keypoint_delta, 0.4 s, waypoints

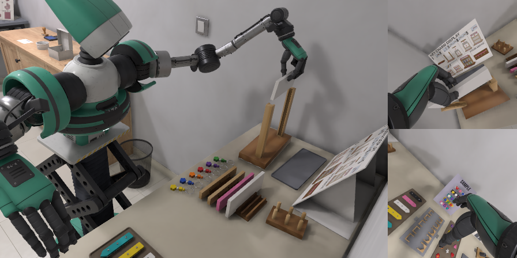R -229 421 348, 0 100 0, 85 0 -53, 96, tips 15 -12 123, 21 106 124, 4 106 125, -13 107 122, -28 104 102. L 380 381 1043, -7 100 4, -80 -8 60, 7, tips 15 -33 124, 24 -55 126, 6 -55 126, -10 -43 56, -22 -42 51. Base. Camera 738, 3 52 85, 100 -6 0

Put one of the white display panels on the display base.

R500500500 L502510516505501494494500503t501485495i498509497m499507496r500501500l500500500 B500500500
